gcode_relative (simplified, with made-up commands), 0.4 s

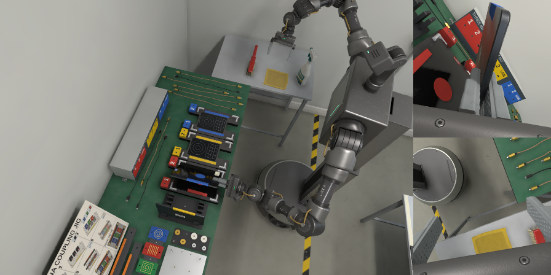R 481 -292 363, 0 34 -94, 100 0 0, 110. L 526 494 145, 99 11 -7, 13 -69 71, 7. Base. Camera 402 1024 1475, 17 -48 -86, -91 -41 5

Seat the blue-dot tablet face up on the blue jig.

T2 G91 G1 X17.2 Y-107.6 Z-15.8 A-11.7 B-2.0 C-0.1 S0.3
